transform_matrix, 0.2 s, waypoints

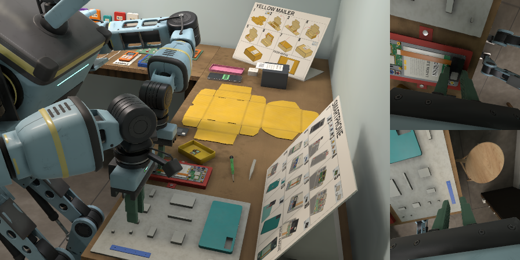R 481 -342 139, 0 0 -100, 0 -100 0, 22. L 404 0 30, -1 -1 -100, -100 0 1, 23. Base. Camera 728 -940 676, -19 86 -48, 97 24 4
right matrix: 1.000 0.003 0.005 0.481 0.003 -1.000 0.002 -0.342 0.005 -0.002 -1.000 0.139; gripper: 0.022
left matrix: -0.001 -1.000 -0.015 0.404 -1.000 0.001 -0.010 0.000 0.010 0.015 -1.000 0.030; gripper: 0.023
base: 0.000 0.000 0.000

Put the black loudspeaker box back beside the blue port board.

right matrix: 1.000 -0.008 0.003 0.481 -0.008 -1.000 0.002 -0.342 0.003 -0.002 -1.000 0.139
left matrix: -0.001 -1.000 -0.015 0.404 -1.000 0.001 -0.010 0.000 0.010 0.015 -1.000 0.027; gripper: 0.031
